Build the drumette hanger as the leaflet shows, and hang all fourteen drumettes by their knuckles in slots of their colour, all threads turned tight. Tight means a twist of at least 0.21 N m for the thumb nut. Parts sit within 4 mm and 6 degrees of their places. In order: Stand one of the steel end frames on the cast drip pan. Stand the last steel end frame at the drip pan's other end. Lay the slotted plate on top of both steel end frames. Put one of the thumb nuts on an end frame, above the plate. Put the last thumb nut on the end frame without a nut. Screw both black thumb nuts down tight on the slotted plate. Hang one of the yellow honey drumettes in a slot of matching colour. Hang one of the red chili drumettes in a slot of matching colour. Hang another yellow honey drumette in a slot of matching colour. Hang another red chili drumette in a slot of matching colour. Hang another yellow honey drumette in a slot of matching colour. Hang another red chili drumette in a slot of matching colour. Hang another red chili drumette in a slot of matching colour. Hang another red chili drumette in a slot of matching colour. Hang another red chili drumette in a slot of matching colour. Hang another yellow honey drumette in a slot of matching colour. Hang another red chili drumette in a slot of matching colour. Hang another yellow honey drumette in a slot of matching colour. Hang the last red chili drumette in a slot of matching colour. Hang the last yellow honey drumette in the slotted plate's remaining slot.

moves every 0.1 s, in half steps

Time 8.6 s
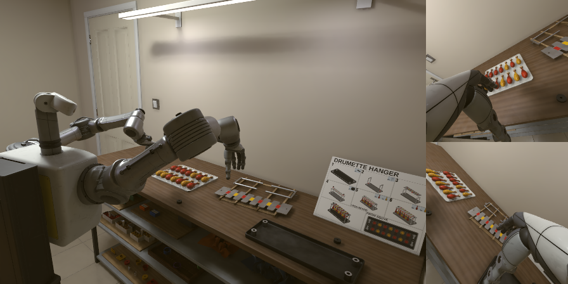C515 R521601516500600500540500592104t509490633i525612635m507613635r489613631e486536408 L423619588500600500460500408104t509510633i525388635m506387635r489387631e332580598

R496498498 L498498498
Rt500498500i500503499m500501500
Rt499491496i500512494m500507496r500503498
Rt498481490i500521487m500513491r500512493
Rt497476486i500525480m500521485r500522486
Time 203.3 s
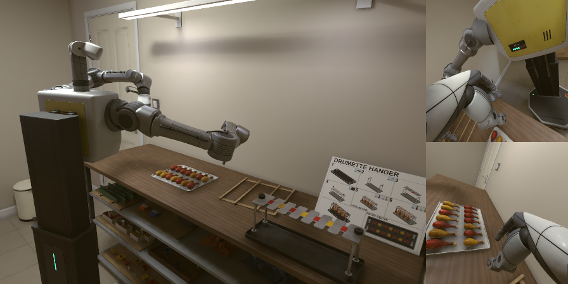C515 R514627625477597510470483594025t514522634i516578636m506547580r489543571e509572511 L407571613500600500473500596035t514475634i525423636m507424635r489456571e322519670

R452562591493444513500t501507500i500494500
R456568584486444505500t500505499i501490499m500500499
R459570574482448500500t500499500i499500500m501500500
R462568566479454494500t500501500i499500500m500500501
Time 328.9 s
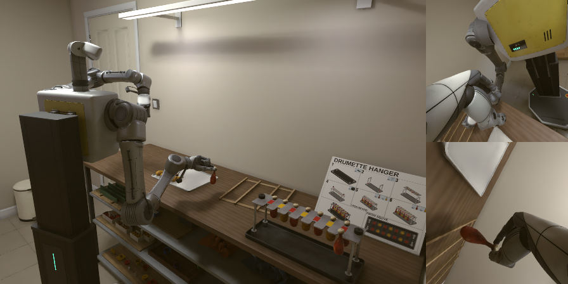C515 R504629593598519494506500600007t516534634i517565635m507548568r489547561e426638493 L407571614500600500473500596035t514475634i525423636m507424635r489456571e322519670

R539490382497548484500e482492474
R537488382495550486500e480494484
R533488380495552490500e489496489
R531486381495554492500e501498494
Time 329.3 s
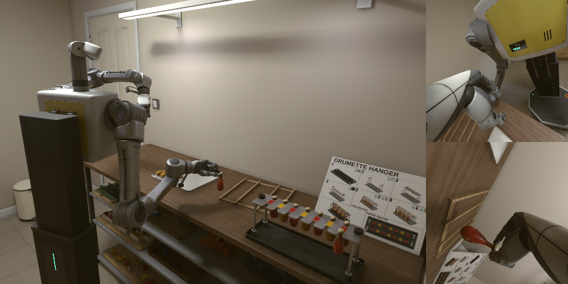C515 R512626567592510462539501592007t516534634i517565635m507548568r489547561e422636487 L407571614500600500473500596035t514475634i525423636m507424635r489456571e322519670

R531484381495556494500e499504506
R531484381496558496500e507506515
R531486381498560500500e524504516
R535486380502562502500e529508527
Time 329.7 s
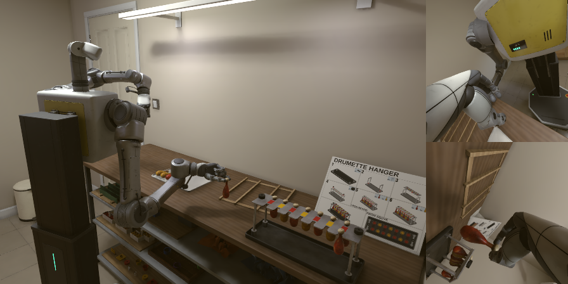C515 R518622541570507429571501571007t516534634i517565635m507548568r489547561e424636487 L407571614500600500473500596035t514475634i525423636m507424635r489456571e322519670

R539486380506564503500e528514542
R541488382511566505500e535516553
R545490383512566505500e542516566
R554492389516564505500e557512571
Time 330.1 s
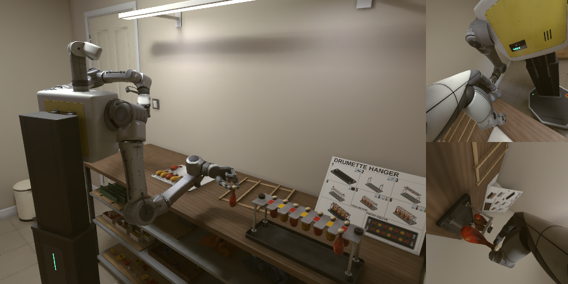C515 R525620516532514406594500533007t516534634i517565635m507548568r489547561e430638496 L407571614500600500473500596035t514475634i525423636m507424635r489456571e322519670

R562496392520562504500
R569498395526558502500
R575502399530558499500
R581504402532556497500
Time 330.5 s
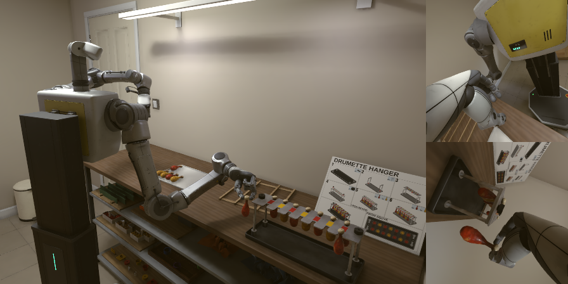C515 R537620494491530405600499491007t516534634i517565635m507548568r489547561e448637507 L407572614500600500473500596035t514475634i525423636m507424635r489456571e322519670

R586506408534554495500t502509497
R587508418533550491500
R586510430531546489500
R580510448527538487500
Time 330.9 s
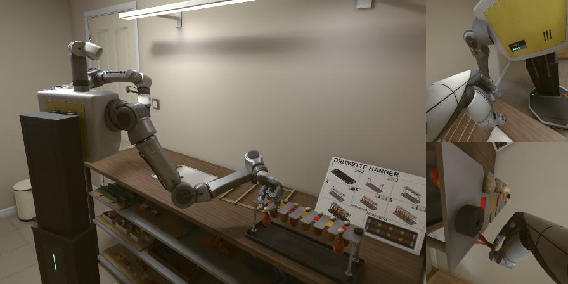C515 R554623477461551423589500454006t516534634i517565635m507548568r489547561e472626515 L407572614500600500473500596035t514475634i525423636m507424635r489456571e322519670

R569508468521528488500
R553508489515516491500
R537506505510508495500
R517502506
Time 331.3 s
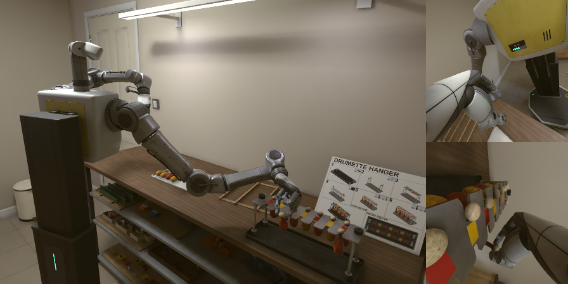C515 R566625474453561436581500441006t516534634i517565635m507548568r489547561e486615519 L407572614500600500473500596035t514475634i525423636m507424635r489456571e322519670

R504500504
hold
R498498498502500498500
hold
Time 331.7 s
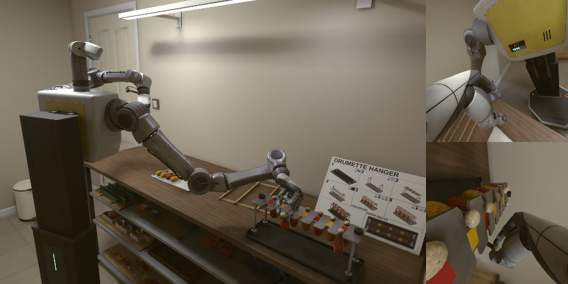C515 R567625474453562436581500441006t516534634i517565635m507548568r489547561e486615520 L407571614500600500473500596035t514475634i525423636m507424635r489456571e322519670

R498498500
R503494508
R510490517
R514490523
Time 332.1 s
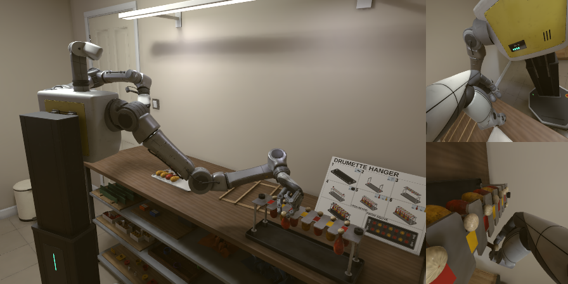C515 R568624476454562437581500441006t516534634i517565635m507548568r489547561e488613521 L407571614500600500473500596035t514475634i525423636m507424635r489456571e322519670

R516496523
R518498522
R518498522
R514502519
